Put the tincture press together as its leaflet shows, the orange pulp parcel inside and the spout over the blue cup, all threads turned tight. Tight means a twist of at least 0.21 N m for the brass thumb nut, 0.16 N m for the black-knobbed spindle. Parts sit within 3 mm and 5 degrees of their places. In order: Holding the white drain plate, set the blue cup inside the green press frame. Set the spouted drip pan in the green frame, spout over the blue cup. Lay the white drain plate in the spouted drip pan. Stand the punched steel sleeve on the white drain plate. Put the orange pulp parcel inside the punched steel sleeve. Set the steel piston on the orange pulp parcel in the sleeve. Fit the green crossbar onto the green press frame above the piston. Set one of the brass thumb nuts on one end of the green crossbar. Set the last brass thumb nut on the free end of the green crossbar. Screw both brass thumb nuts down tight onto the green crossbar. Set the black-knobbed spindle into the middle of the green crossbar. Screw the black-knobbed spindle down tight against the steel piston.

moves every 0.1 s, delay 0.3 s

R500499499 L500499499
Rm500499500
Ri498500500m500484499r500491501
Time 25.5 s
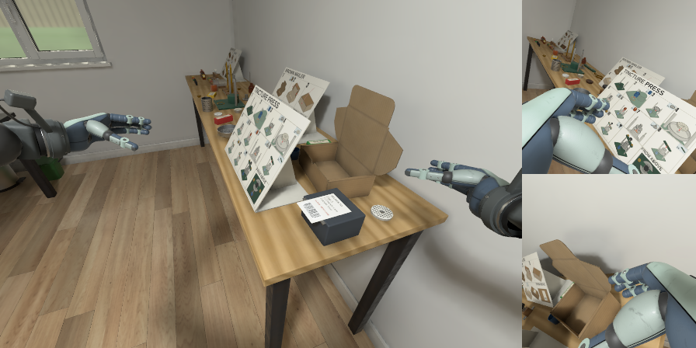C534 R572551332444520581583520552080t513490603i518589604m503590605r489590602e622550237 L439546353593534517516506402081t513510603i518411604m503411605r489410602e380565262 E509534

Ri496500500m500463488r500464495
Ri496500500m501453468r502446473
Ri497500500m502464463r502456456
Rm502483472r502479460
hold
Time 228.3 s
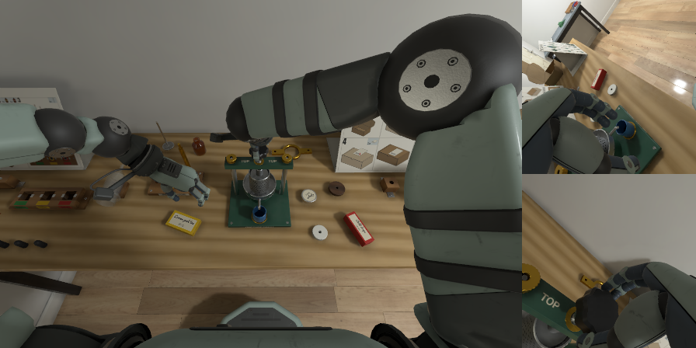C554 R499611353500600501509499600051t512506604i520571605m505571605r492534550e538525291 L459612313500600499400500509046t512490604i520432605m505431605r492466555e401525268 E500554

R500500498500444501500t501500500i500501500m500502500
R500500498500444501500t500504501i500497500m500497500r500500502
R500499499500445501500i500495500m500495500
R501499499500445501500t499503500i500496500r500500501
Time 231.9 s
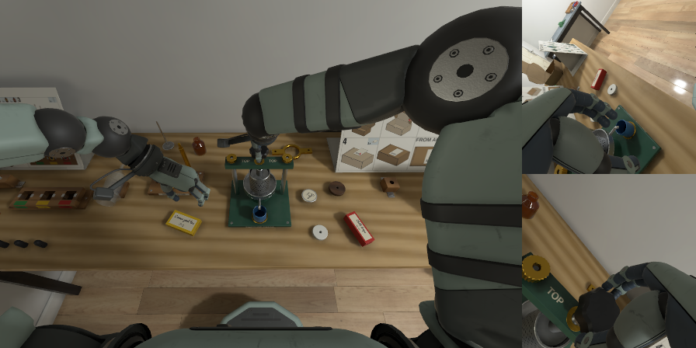C554 R499611353501600500489500599054t513505604i520572605m505572605r492534548e543524291 L459612313500600499400500509046t512490604i520432605m505431605r492466555e401525268 E500554

R499499499500445501500t500505500
R500500499500445500500t500505500
R501500499500444500500r500500501
R501500499500444501500
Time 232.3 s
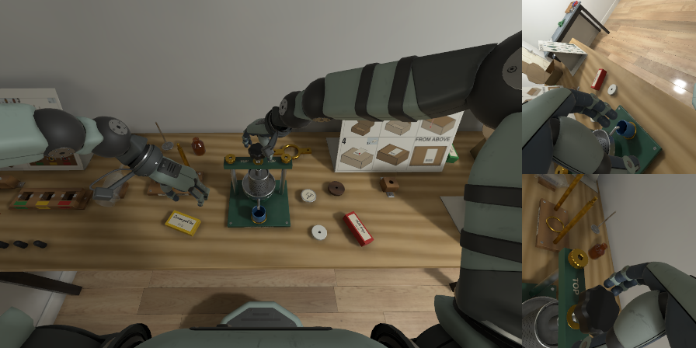C554 R498611353500600501420500560065t513500604i520578605m505578605r492533554e561526294 L458612313500600499400500509046t512490604i520432605m505431605r492466555e400525268 E500554

R501499498500445501500
R501500497500449500500t500502500i500498500m500498500
R501500497500468500500t500505500i500495500m500495500
R501499498500488500500t500505500i500495500
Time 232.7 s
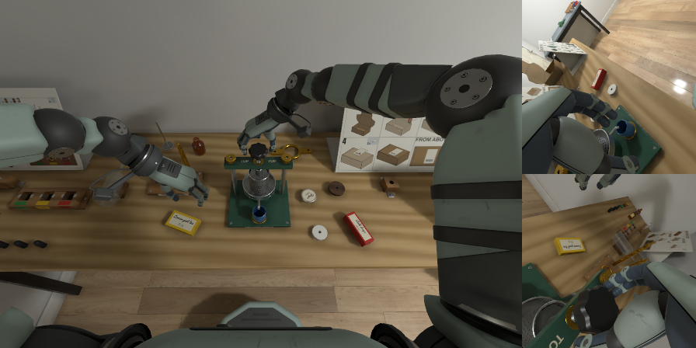C554 R498611353500600501402500481060t513503604i520576605m505576606r492534555e560537301 L458612313500600499400500509046t512490604i520432605m505431605r492466555e400525267 E500554

Rt500505500i500495500m500495500
R502499497500504500500t500505500i500499500m500495500
R502499498500523500500t500507500i500496500m500496499
R501499499500543500500t502525496i499488499m500489497r500500498
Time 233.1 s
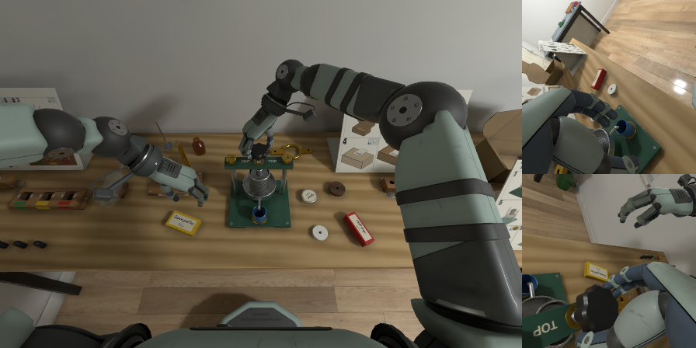C554 R499611353500600501417500444051t513507604i520572605m505571606r492534555e553547306 L459612312500600499400500509046t512490604i520432605m505431605r492466555e401525267 E500554

R501499498500553500500t505541488i499479497m500481494e526469483
R501499498500555500500t506545483i498477495m499479493r500500497
R501499498500555500500t506546482i498475495m499477493
R500499498500555500500t507542484i498476495m499478493r500500498
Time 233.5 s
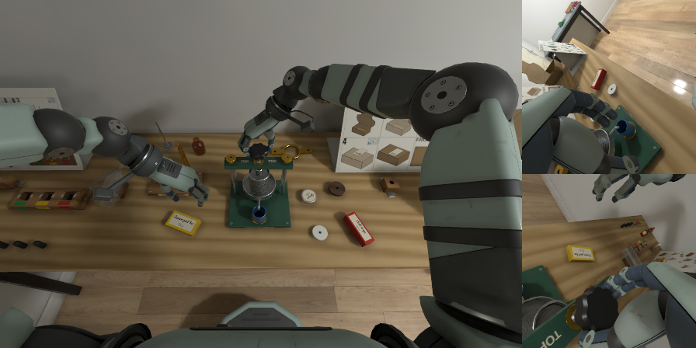C554 R498611353500600501401500485047t512510604i520570605m505569605r492534554e558539303 L459612312500600499400500509046t512490604i520432605m505431605r492466555e401525267 E500554

R500499499500555500500t506536489i498480497m500481495r500500498
R500499499501555500500t505528493i498484498m500485497r500500498
R500499499501554499500t504520497i499488499m500490499r500500498
R500499499500555499500t503515498i499491499m500492499r500500498e451498496
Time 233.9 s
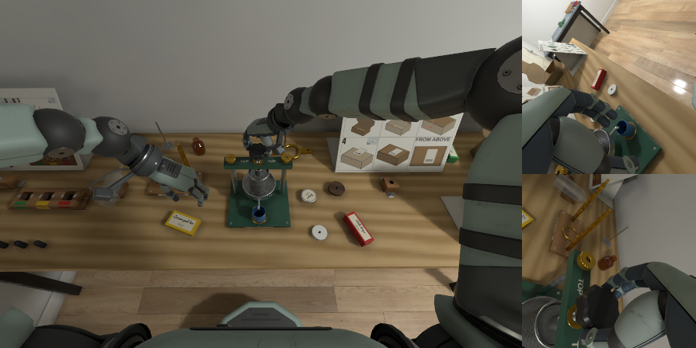C554 R499611353500600500422500562045t511511604i520570605m505568605r492534551e563528295 L458612313500600499400500509046t512490604i520432605m505431605r492466555e400525267 E500554

R500499500500555500500t502511499i499493500m500494499r500501498
R500499500501552500500t501508499i499495499m500496499
R500499499501533500500t500504500i500499500m500499500r500500501
R500499499501513500500t500502500i501501500m500501500
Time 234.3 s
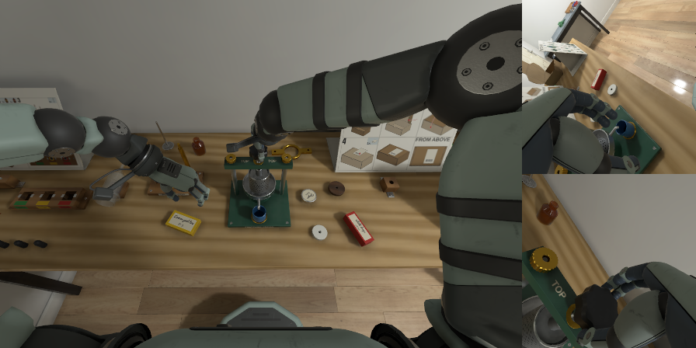C554 R499612353501600500492500600047t513509605i520570605m505568606r492534549e548523292 L458612313500600499400500509046t512490604i520432605m505431605r492466555e401525268 E500554

Rt501501500i501502500m500501500
R501499499500497500500t502501500i500502500m500501500
R500500499499477500500t502501500i500502500m500502500
R500500500499457500500t501499500i500503500m500504500
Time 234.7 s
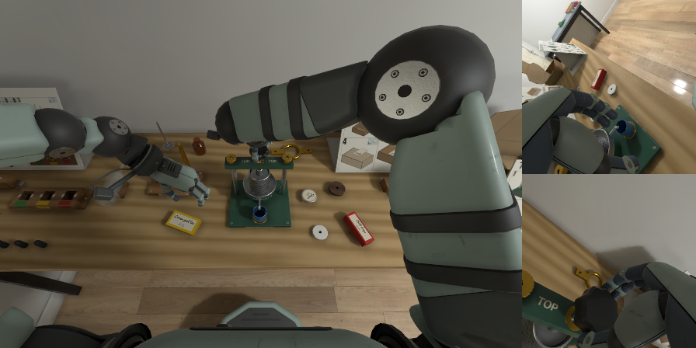C554 R499612353501600501532499595050t512507605i520570605m505569606r492534549e534527291 L459612313500600499400500509046t512490604i520432605m505431605r492466555e401525268 E500554

R501500499499447501500t500494500i500506500m500507500r500500502
R502499499500445501500t499491499i500509500m500509500r500500504
R502499499500445501500i500510500m500509500r500500504
R501500498500445500500t499501500i500501500m501500500r500500503
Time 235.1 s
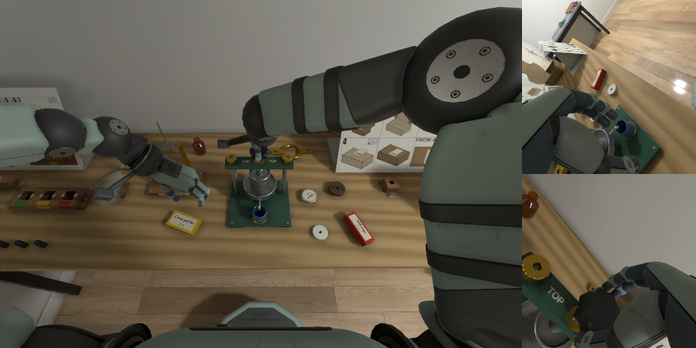C554 R499612353501600500489500599054t514506605i520573605m505572606r492534550e543524291 L459612313500600499400500509046t512490604i520432605m505431605r492466555e402525268 E500554

R499500498500444500500i500497500r500500502
R499499499500444501500i500495500m500495500
R500499499500445501500i500497500r500500501
R502500499500446500500t500501500i500497500
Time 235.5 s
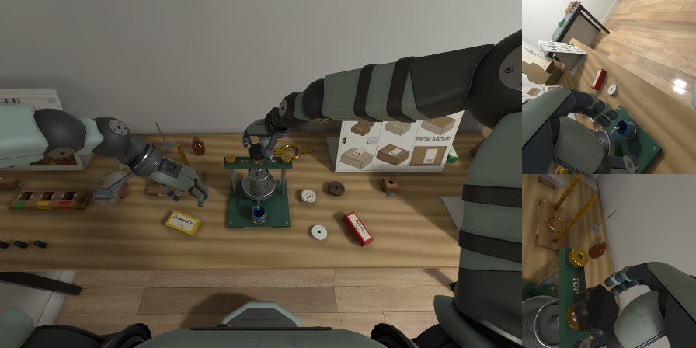C554 R498612353501600501420500560067t513500604i520580606m505579606r492534554e560526294 L458612313500600499400500509046t512490604i520432605m505431605r492466555e400525268 E500554

R501500498500445500500t500501500
R501500497500449500500t500502500i500499500m500498500
R501500497500468500500t500505500i500497500m500495500
R501499498499488500500i500496500
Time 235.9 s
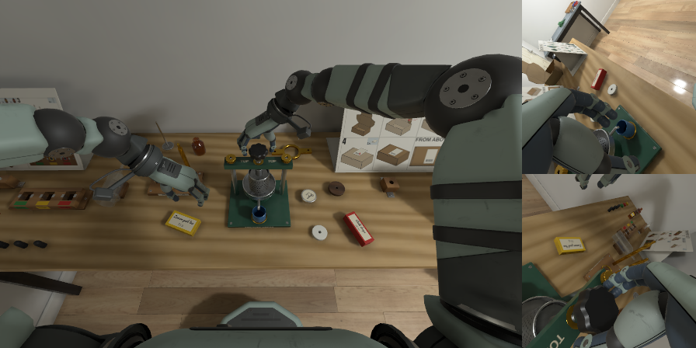C554 R498612353500600501402500481060t513503604i520576605m505575606r492534555e560536301 L458612313500600499400500509046t512490604i520432605m505431605r492466555e400525267 E500554

Rt500505500i500496500m500495500
Rt500505500i500496500m500495500
Rt500499500i500495500m500499500
Rt500499500
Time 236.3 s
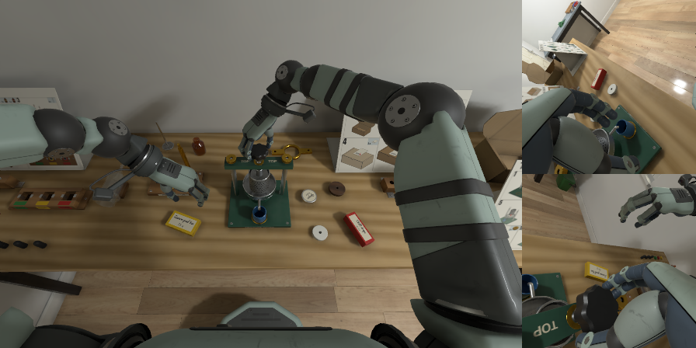C554 R499612353500600501417500444052t513507604i520572605m505571606r492534555e553547306 L459612312500600499400500509046t512490604i520432605m505431605r492466555e401525267 E500554

R501499498500504500500t501517499i499493500m500491498r500500499
R502499498501523500500t503535492i498485498m500483495r500500498
R502499499501544500500t505547483i498478496m500477492
R502499498500553500500r500500498e527469483
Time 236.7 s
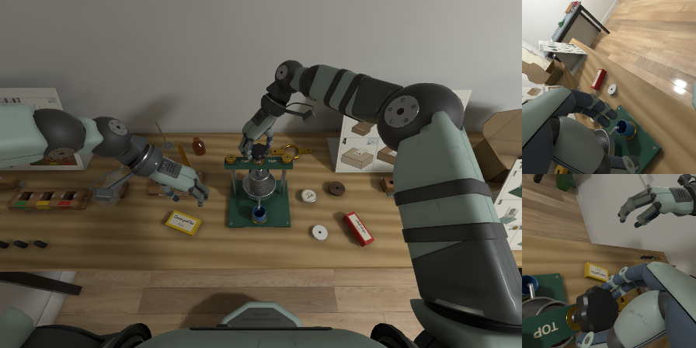C554 R498612353500600501416500445050t512507604i520570606m505570606r492534555e552547306 L459612313500600499400500509046t512490604i520432605m505431605r492466555e401525267 E500554

R501499498500555500500i498476494m500477492r500500498
R501499498500555500500t505539487i497479496m500479494r500500498
R501499499500554500500t504532491i497484497m500483495r500500498
R501499499500554500500t504523495i497488498m500487497r500500498
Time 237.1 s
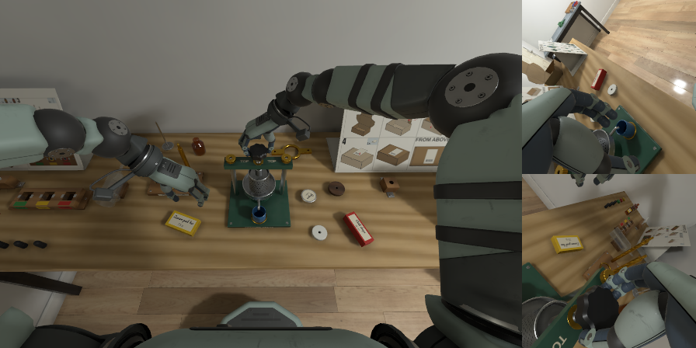C554 R498612353500600501400500506045t511511605i521569606m505568605r492534553e561536301 L458612312500600499400500509046t512490604i520432605m505431605r492466555e400525267 E500554

R501500499501555499500t503516497i498492499m500491498r500500498
R501500499501555499500t503512499i499494500m500493499r500500498
R501499499500555500500t501509499i499495500m501494499r500500498e452499496
R501499499500555500500r500501498
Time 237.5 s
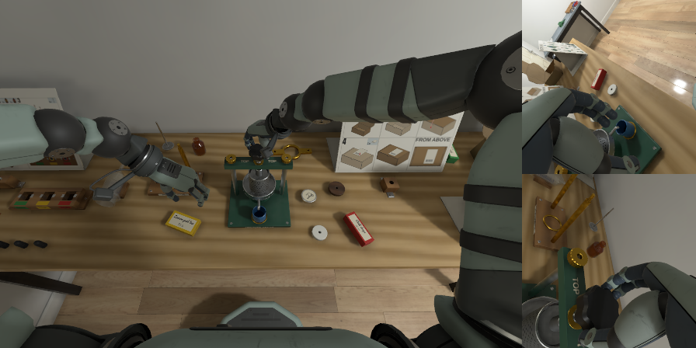C554 R499612353500600500436500577046t512510605i521569605m505569605r492534550e561526294 L458612313500600499400500509046t512490604i520432605m505431605r492466555e401525267 E500554

R501499499501551500500t500509499i499496499m500495499r500501499
R500499499501533500500t500504500i500499500m500499500r500500501
R501499499500513500500t501501500i500501500m499501500
Rt502500500i500501500m500501500
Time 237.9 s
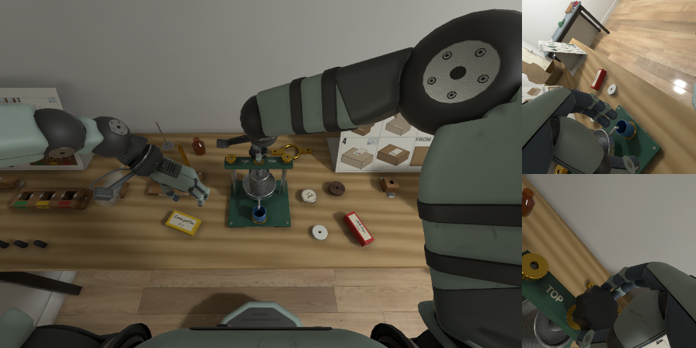C554 R499612353501600500512500599048t513508604i520569605m505568605r492534548e542524292 L459612313500600499400500509046t512490604i520432605m505431605r492466555e401525268 E500554

R502499499500497501500t502500500i500502500m500501500
R501499500500477501500t501500500m500501500
R500499500500456500500t501498500i500504500m500503500
R502500499500447500500t500493500i500506500m500507500r500500502
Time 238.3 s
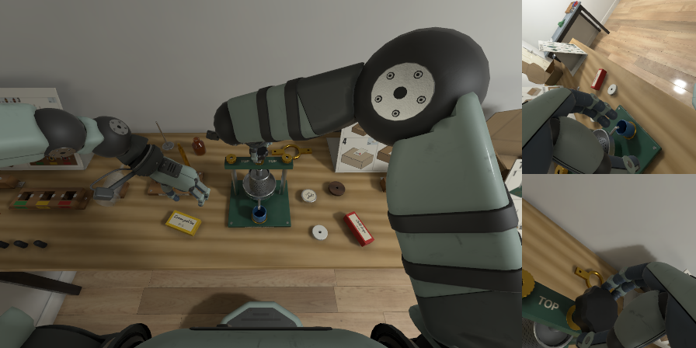C554 R499612353501600501532499595051t513507604i521571605m505570606r492534549e533527291 L459612313500600499400500509046t512490604i520432605m505431605r492466555e401525268 E500554

R503500498499445500500t499490500i500509500m500509500r500500504
R502500498499444501500t499493500i499507500r500500505
R500500499500444501500t499502500i499499500m501499500
R499499499500444501500t500506500i499495500r500500503
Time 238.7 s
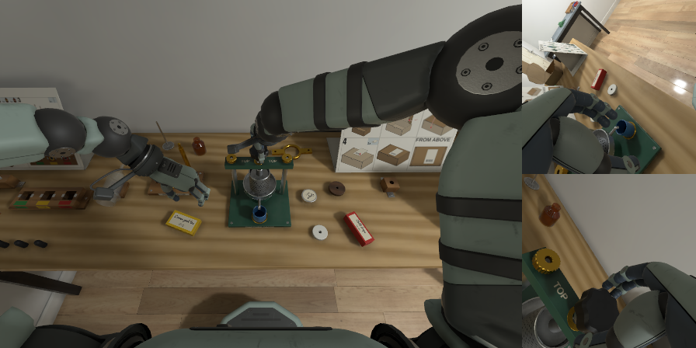C554 R499612353501600501470500595060t514503604i521576605m505574606r492534550e548523292 L459612313500600499400500509046t512490604i520432605m505431605r492466555e401525268 E500554

R500499499500445501500i500495500
R501499499500445501500
R501500498500445500500
R501500498500445500500
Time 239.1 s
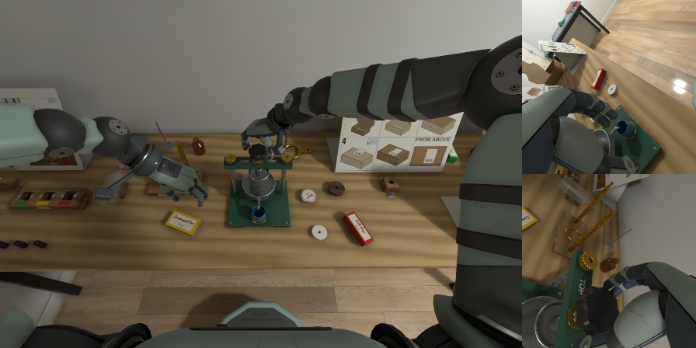C554 R498612353501600501409500542061t513502604i520576605m505576606r492534555e562528296 L458612313500600499400500509046t512490604i520432605m505431605r492466555e400525267 E500554

R501500498500449500500t500502500i500499500m500498500
R501500497500468500500t500505500i500495500m500495500
R501499497500488500500t500505500
Rt500505500i500495500m500495500
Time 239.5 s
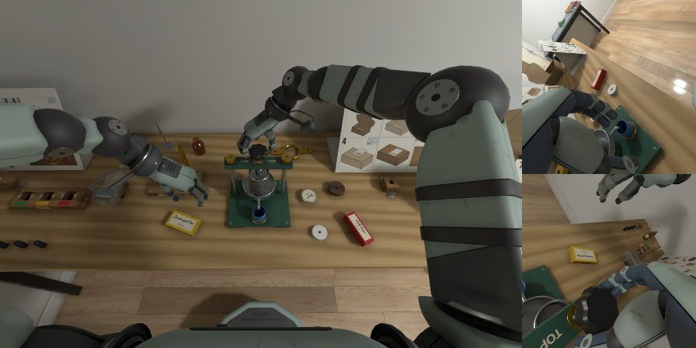C554 R498612353500600501408500462059t513503604i520575605m506575606r492534555e557541304 L458612313500600499400500509046t512490604i520432605m505431605r492466555e400525267 E500554

R502499497500504500500t500505500i500495500m500495500
R502499499500523500500t500501500i500499500m500499499
R501499499500543500500t501518498i499493499m500492498r500500499
R502499499500553500500t503535492i498484498m499484496r500500497e528469483
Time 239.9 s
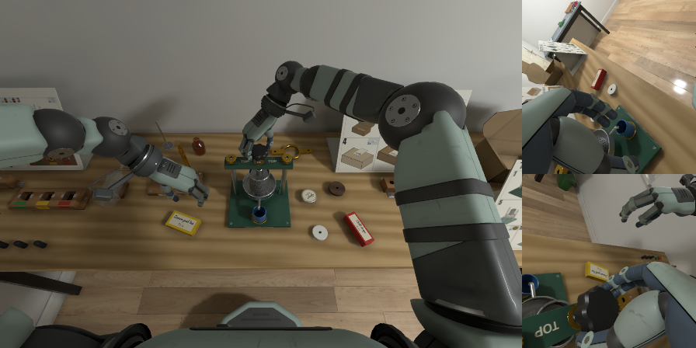C554 R499612353500600501417501445050t513507604i520570605m506570606r492534555e552547306 L459612312500600499400500509046t512490604i520432605m505431605r492466555e401525267 E500554

R502499499500555500500t505546483i498477495m499477493
R501499499500555500500t505544484
R500499499501555500500t505544483i498475494m499475492r500500498
R500499500501555500500t504539487i498478496m499478494r500500498
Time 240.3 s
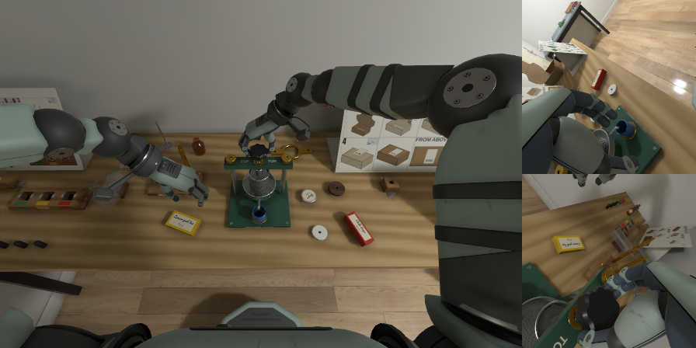C554 R499612353500600501400500505046t512510604i520569605m505569605r492534554e561536301 L458612313500600499400500509046t512490604i520432605m505431605r492466555e400525267 E500554

R501499500501555500500t503532491i498482497m500482495r500500498
R501499500501554500500t503524495i498487498m500486497r500500498
R501500500500555500500t502517497i498491499m501490498r500500498
R502499500500555500500t501513499i499493500m500492499r500500498e447507498
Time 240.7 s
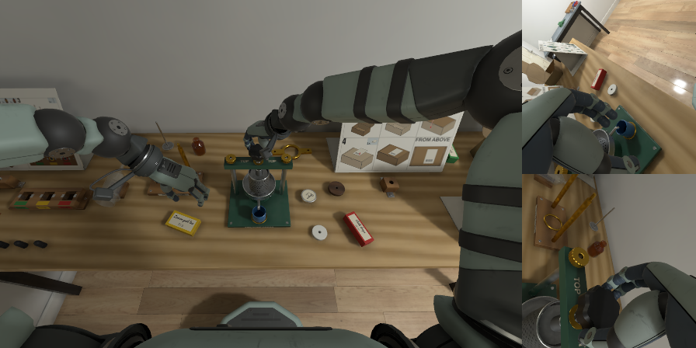C554 R499612353500600500436500577046t512511605i521569605m504569605r492534551e561527295 L458612313500600499400500509046t512490604i520432605m505431605r492466555e401525268 E500554

R502499500501552500500t501509499i499495500m500495499
R502499499501533500500t500504500i500498500m500498500r500500501
R502499499501513500500t500501500i500501500m500501500
Rt501501500i500501500m500501500
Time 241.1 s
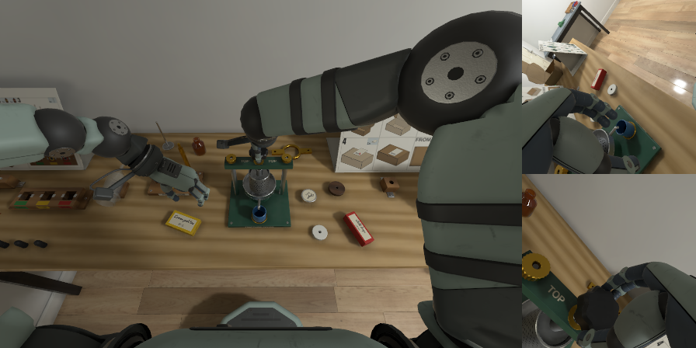C554 R499612353501600500511500599048t513508605i520569605m505569605r492534549e542525292 L459612313500600499400500509046t512490604i520432605m505431605r492466555e401525268 E500554

R502499499500497500500t501501500i500502500m500501500
R501499499499477500500t501501500m500502500
R501500499499457500500t500499500i500503500m500503500
R503500499500447501500t500494500i500506500m500506500r500500502
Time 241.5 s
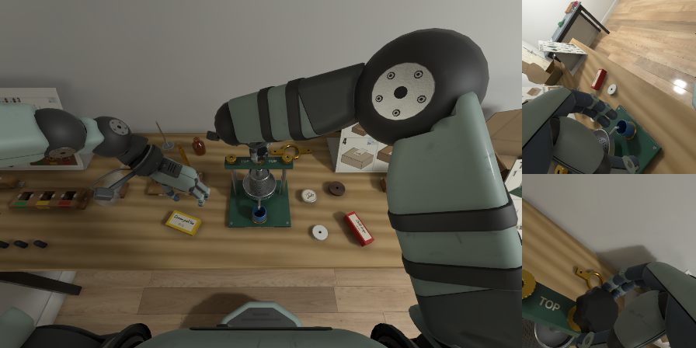C554 R499612353500600501531499595051t512506604i520570605m505570605r492534550e533527291 L459612313500600499400500509046t512490604i520432605m505431605r492466555e401525268 E500554

R503500499500445501500t499491499i500509500m500509500r500500503
R502499498500444501500t500492500i500510500m500510500r500500504
R500499498500444501500t500501500i500501500m500501500
R499499499500445501500i500497500m500497500r500500502
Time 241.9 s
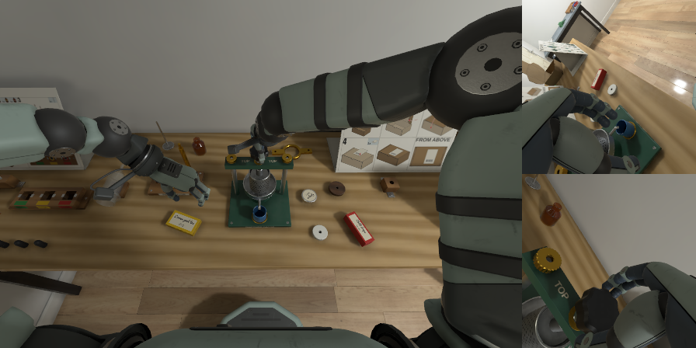C554 R499613353501600500470500595058t513503605i520574605m505574605r492534551e548524292 L459612313500600499400500509046t512490604i520432605m505431605r492466555e401525268 E500554

R500500499500445500500t500505500i500494500m500495500
R501500499500445500500m500497500r500500501
R501500498500445501500
R501500498500445501500
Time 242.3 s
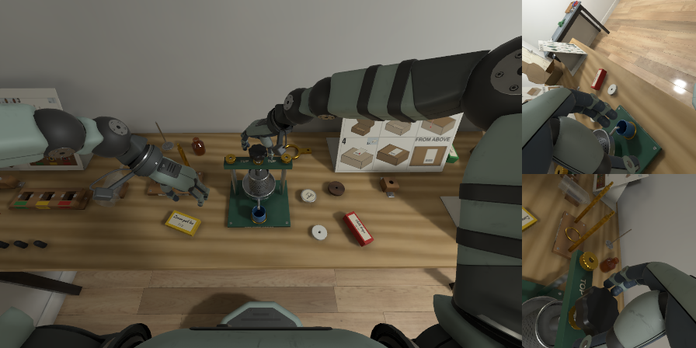C554 R498612353500600501409500542063t513502604i520577606m505578606r492534555e562529296 L458612313500600499400500509046t512490604i520432605m505431605r492466555e400525268 E500554

R501499498500449500500t500502500m500499500
R501499497500468499500t500505500i500496500m500495500
R501499497500488500500t500506500i500492500
Rt500505500i500496500m500495500
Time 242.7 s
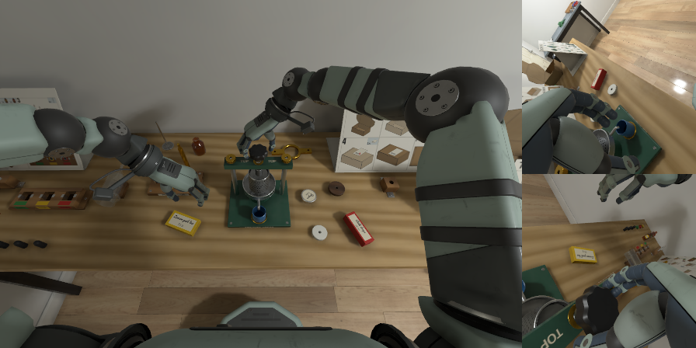C554 R498613353499600501408500462059t513503604i520575606m505576606r492534555e557541304 L458612313500600499400500509046t512490604i520432605m505431605r492466555e400525267 E500554

Rt499500500i500496500m500495500
Rt500508500i499497500m500496499
Rt502526496i499487498m500489497r500500498
R501499499500504500500t505542487i498479496m499481494
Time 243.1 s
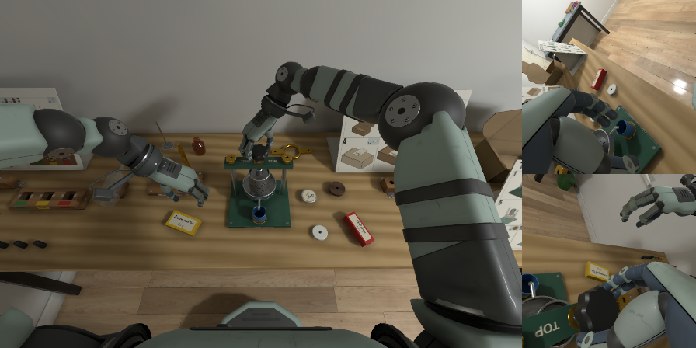C554 R499612353499600501417500444050t512507604i520570606m505571606r492534555e553547306 L459612312500600499400500509046t512490604i520432605m505431605r492466555e401525267 E500554

R501499499500523500500t506545483i498476495m499478493r500500497
R501499499500544500500t506546482i497475494m499477493
R502499498500553500500t504543485i498476495m500479494r500500498e528469483 L501499498
R501499498500555500500t503537488i498480496m500482495r500500498
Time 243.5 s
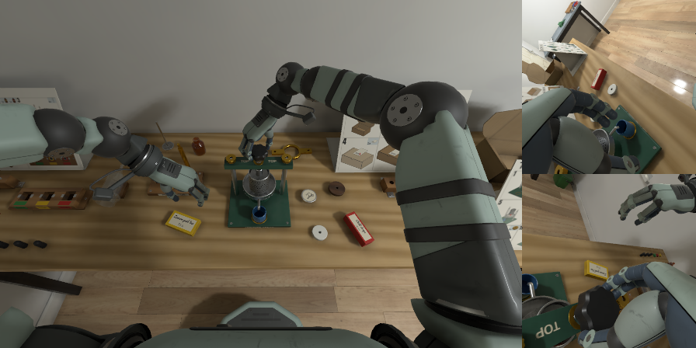C554 R499613353500600501413500450046t512510604i520569605m505568605r492534554e553547306 L459612313500600499400500509046t512490604i520432605m505431605r492466555e401525267 E500554

R501499499500555500500t502529493i499484498m501486497r500500498
R501499499501554500500t503521496i498488499m500490498r500500498
R501499499501554500500t502515498i499491499m500492499r500500498
R501499500500555500500t502511499i499493499m500494499r500500498
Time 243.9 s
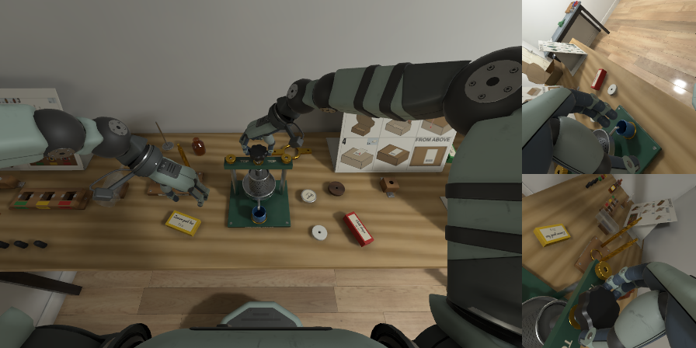C554 R498613353500600501404500527046t512510605i520569605m505569605r492534551e563534299 L458612313500600499400500509046t512490604i520432605m505431605r492466555e400525267 E500554

R501499500500555500500t502508499i499494499m500495499r500501498e461492494
R501499500501555500500t501511499i499493499
R501499500501555500500t501519497i499490499m500492498
R501499499501552500500
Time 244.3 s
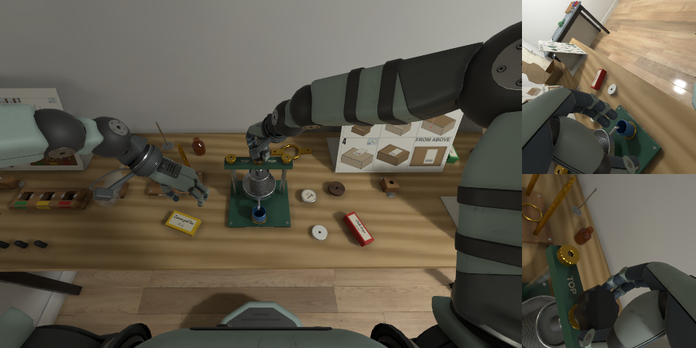C554 R499613353500600500453500588047t513509605i520569605m505569605r492534549e557525294 L458612313500600499400500509046t512490604i520432605m505431605r492466555e401525268 E500554

R501499499500533500500t501507500i500497500m500498500
R502499500500513500500t501500500i500501500m500501500
Rt502499500i500502500m500501500
R502499499500497500500t502499500m500502500
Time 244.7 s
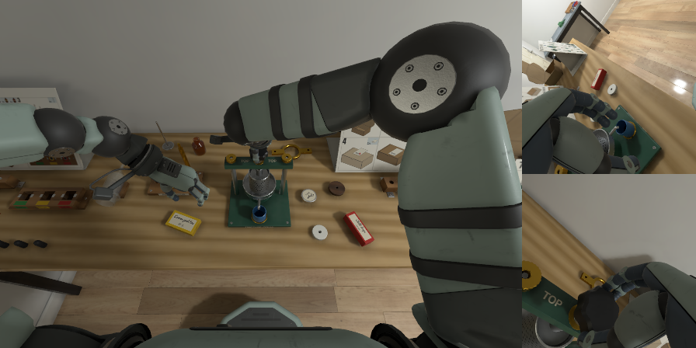C554 R499613353501600501527499596047t512509604i520569605m505569605r492535548e537526292 L459612313500600499400500509046t512490604i520432605m505431605r492466555e401525268 E500554

R501499499500477500500t501500500i500502500
R500499500499457500500t500498500i500504500m500504500
R502499499499447501500t500494500i500507500m500506500r500499503
R503500498500445501500t500492500i500508500m500509500r500499505
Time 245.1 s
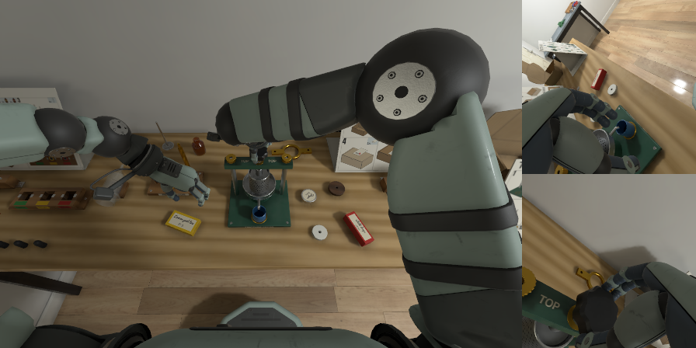C554 R499613353501600501526499597052t513506604i521570605m505570605r492535548e533527292 L459612313500600499400500509046t512490604i520432605m505431605r492466555e401525268 E500554

R502500498500445501500t500495500
R500500498500445501500t500502500i499498500m500499500r500500505e537518512
R499499499500444501500t500505500
R500500499500444500500
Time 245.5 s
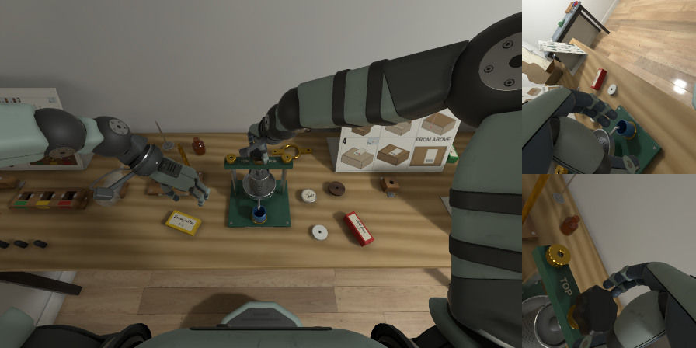C554 R499613353501600501451500587065t513499604i521578605m505578605r492534551e553524293 L459612313500600499400500509046t512490604i520432605m505431605r492466555e401525268 E500554

R501499499500445500500i500499500
R501500498500445500500
R501500498500445500500
R501500498499449500500t500502500i500498500m500498500
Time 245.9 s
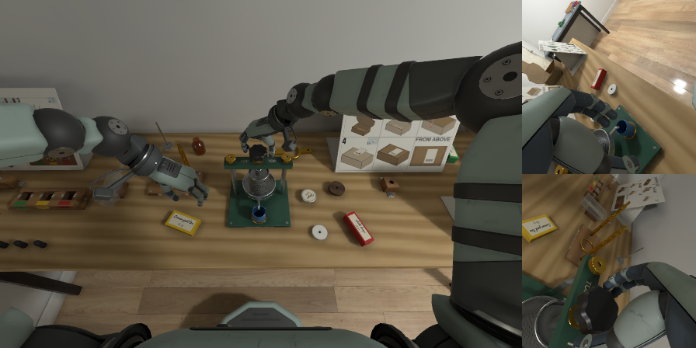C554 R498613353500600501402500522059t513503604i520575605m505575605r492534555e563531298 L458611313500600499400500509046t512490604i520432605m505431605r492466555e400525267 E500554

R501499498499468500500t500506500i500495500m500495500
R501499497500488500500i500495500m500495500
Rt500505500i500495500m500495500
R502498497500504500500t499500500i500495500m500495500
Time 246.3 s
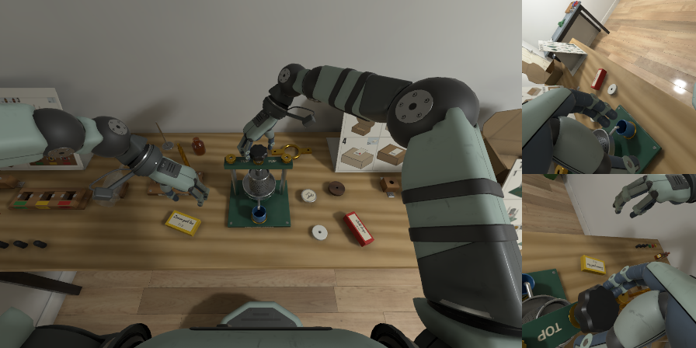C554 R499613353500600501414500448057t513504604i520574605m505574605r492534555e554545305 L458612313500600499400500509046t512490604i520432605m505431605r492466555e401525267 E500554

R502499499500523500500t501517499i500492500m500493499r500500499
R502500499500543500500t503534492i499484498m500485496r500500498
R502499499500553500500t506547483i498478496m499479493
R501499498500555500500i498477495r500500498e522474484
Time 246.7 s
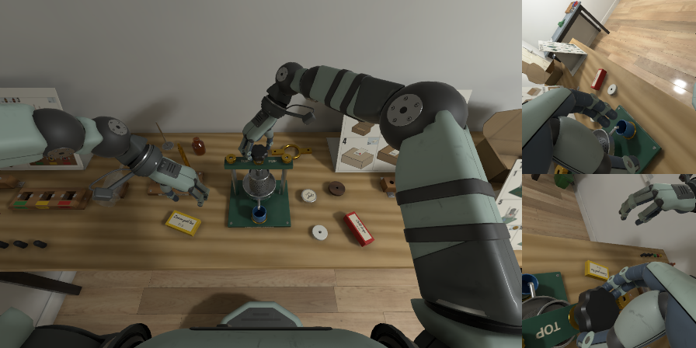C554 R498613353500600501414500450049t512507604i520570605m505569605r492534555e553547306 L459611312500600499400500509046t512490604i520432605m505431605r492466555e401525267 E500554

R501499498501555500500i497475495m499477493r500500498
R500499499501555500500t505539487i498478496m500480494r500500498
R500499499500555500500t504531491i498482497m501484496r500500498
R500499499500554500500t503523495i499487498m501489497r500500498
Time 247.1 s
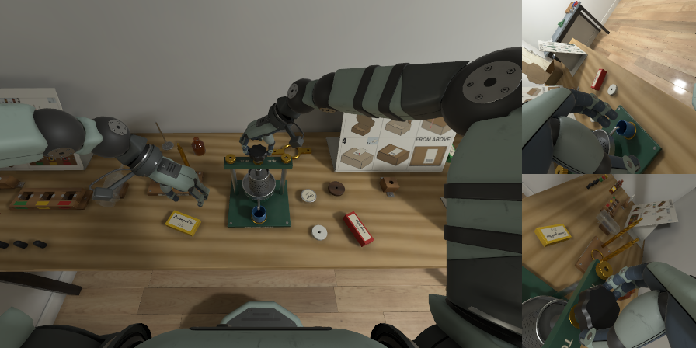C554 R498613353500600501403500526045t512511605i521569605m504569605r492534553e562534300 L458612313500600499400500509046t512490604i520432605m505431605r492466555e400525267 E500554

R500500500501555500500t502516498i499490499m500492499r500500498
R500500500501555500500t502512498i499493499m500494499r500500498
R501499499501555500500t502510499i499495500m500496500r500500498
R501499500500551500500t501507500i499496500m500497500
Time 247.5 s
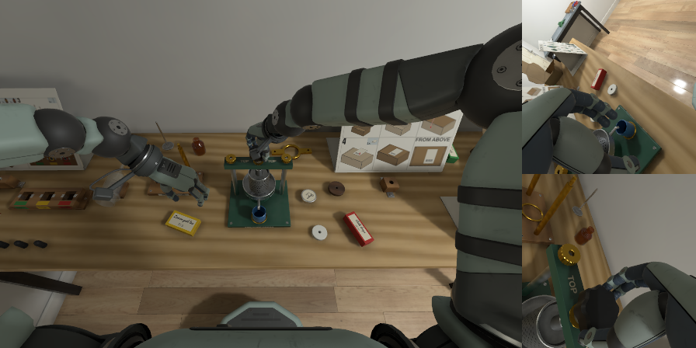C554 R499613353500600500453500588046t513510605i520569605m505568605r492534550e558526294 L458612313500600499400500509046t512490604i520432605m505431605r492466555e401525268 E500554

R500499500500533500500t500503500i500499500m500499500r500500501
R501499499500513500500t500501500i500501500m500501500
Rt501501500
R501499499500497500500t501500500i500501500m500501500
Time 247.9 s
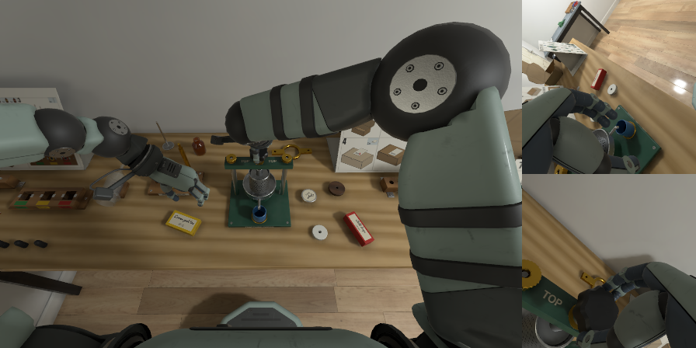C554 R499613353500600500526500597048t512507604i520569605m505568606r492534548e537526292 L459612313500600499400500509046t512490604i520432605m505431605r492466555e401525268 E500554

R500499500500477500500i500502500m500502500
R500500500500456500500t501498500i500504500m500504500e545492505
R502500499500447501500t500494500i500507500m500506500r500500502
R503500498499445501500t500491500i500509500m500509500r500500504
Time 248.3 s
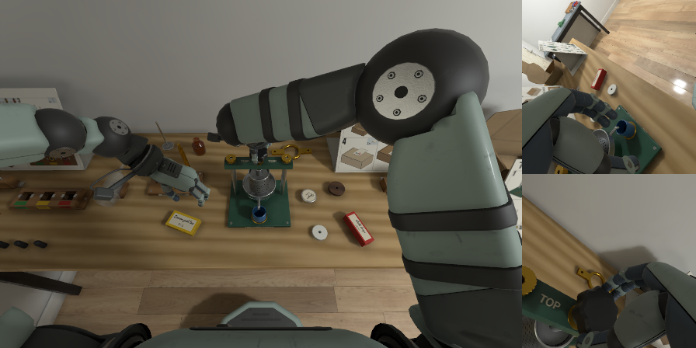C554 R499613353501600500525499597051t512506604i520570605m505569606r492534550e534527292 L459612313500600499400500509046t512490604i520432605m505431605r492466555e401525268 E500554

R502499498500445501500i500508500m500508500r500500504
R500499498500444501500t500501500i500501500m500500499r500500504
R499499499500444500500t500515500i499492500m500491499r500500502
R499499499500444500500t500501500i500499500m500499500r500500502
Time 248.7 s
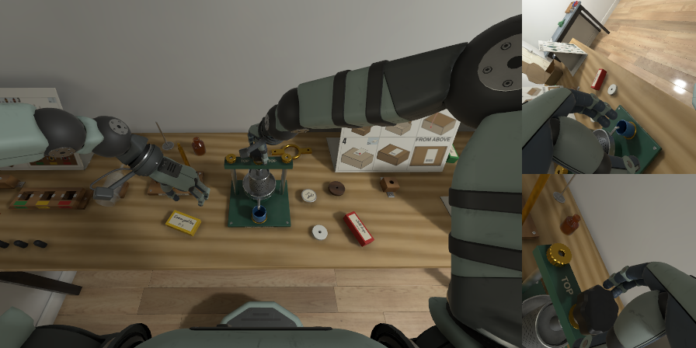C554 R499613353501600500451500587066t513499605i520578606m505577606r492534552e554525294 L459611313500600499400500509046t512490604i520432605m505431605r492466555e400525268 E500554

R500500499500445501500t500500499i500499500m500500501
R501500499500445501500t500497500i500500499
R502500498500445500500i500498500
R502500497500449500500t500502500i499500500m500499499
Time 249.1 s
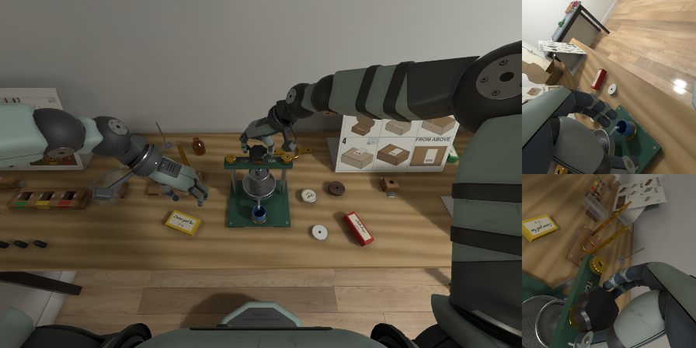C554 R498613353501600501402500522058t513504605i520576606m505575605r492534555e563532298 L458611313500600499400500509046t512490604i520432605m505431605r492466555e401525267 E500554

R501499497499468500500t500505500i500497500m500495499
R501499498499488500500t500508500i500495500
R501499497500498500500t500505500m500495500
Rt500504500i500495500m500495500
